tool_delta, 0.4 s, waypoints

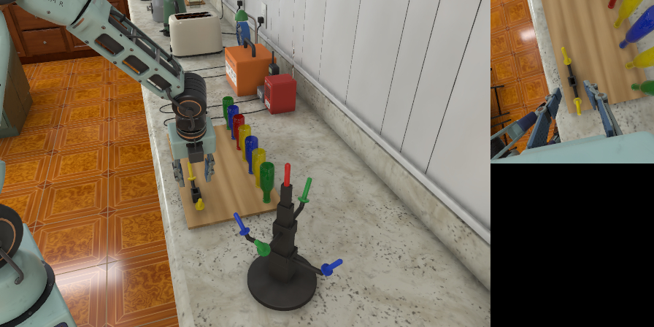R -141 570 751, -10 94 33, 96 0 28, 55. Base. Camera 680, -1 58 81, 100 2 0

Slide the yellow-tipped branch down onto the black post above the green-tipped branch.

R500501575 B500500500
